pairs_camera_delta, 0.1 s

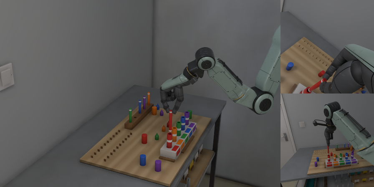R 127 65 1548, -1 92 39, -91 -17 39, 0, tips 20 42 148, 22 67 150, 8 54 76, -14 52 67. Base. Camera 899, 0 -92 -39

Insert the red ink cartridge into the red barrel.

position x=-1 y=+5 z=+3 thumb thumb_x=+2 thumb_y=+12 thumb_z=-4 index index_x=+2 index_y=-12 index_z=-4 middle middle_x=+0 middle_y=+0 middle_z=+0 ring ring_x=+0 ring_y=+0 ring_z=+0 | base forward=+0 left=+0 turn_left=+0.0
